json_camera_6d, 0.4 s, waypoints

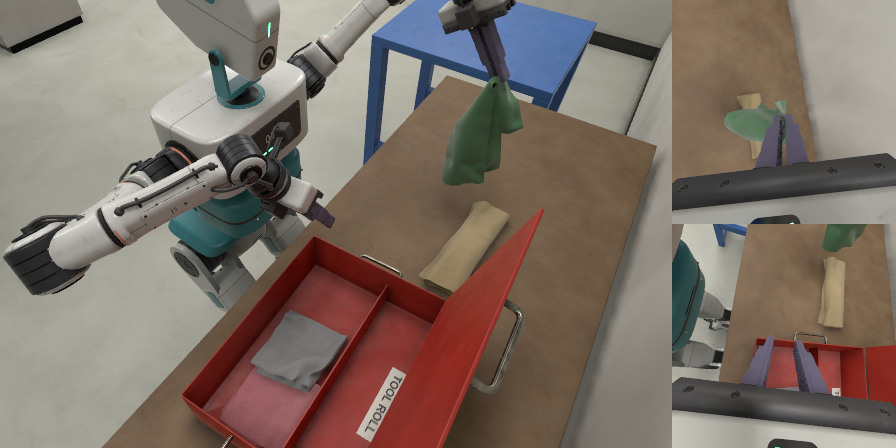R -32 -14 899, 42 31 85, 80 33 -51, 33. L 330 -300 923, 49 74 46, 65 4 -76, 7. Base. Camera 904, 1 -65 -76
{"right": {"position": [-0.032, -0.014, 0.899], "rotation": [0.439, -0.892, 0.110, 0.795, 0.329, -0.510], "gripper": 0.033}, "left": {"position": [0.330, -0.300, 0.923], "rotation": [0.580, -0.673, 0.459, 0.650, 0.043, -0.759], "gripper": 0.007}, "base": [0.000, 0.000, 0.000]}

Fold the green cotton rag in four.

{"right": {"position": [-0.036, -0.011, 0.896], "rotation": [0.441, -0.891, 0.110, 0.794, 0.330, -0.511], "gripper": 0.033}, "left": {"position": [0.328, -0.289, 0.914], "rotation": [0.598, -0.664, 0.450, 0.638, 0.055, -0.768], "gripper": 0.005}, "base": [0.000, 0.000, 0.009]}
